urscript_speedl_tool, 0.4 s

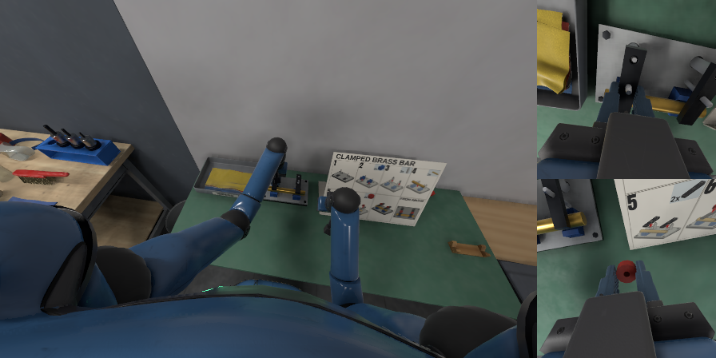R 227 653 323, 6 93 35, 99 0 -15, 28. L 32 702 488, 0 100 0, 99 0 -15, 23. Base. Head 9 54. Camera 1621, 0 81 58, 100 0 0

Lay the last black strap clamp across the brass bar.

speedl(in_tool([0.000, 0.000, 0.000, 0.00, 0.00, 0.00]), a=5) # right
rq_move(254) # right
speedl(in_tool([-0.001, 0.001, 0.013, 0.02, -0.01, 0.00]), a=5) # left
rq_move(255) # left
set_base([0.000, 0.000, 0.000])
set_head([0.00, 0.00])
